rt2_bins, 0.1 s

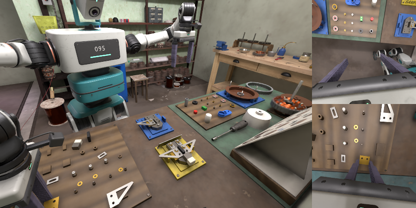R 511 -366 20, 0 0 -100, 95 -31 0, 37. L 316 401 219, 0 0 -100, 0 -100 0, 128. Base. Camera 832 -282 444, -62 59 -52, 68 74 2

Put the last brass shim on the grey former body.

0 128 129 137 128 128 132 255 128 128 128 128 128 128 0 128 128 128
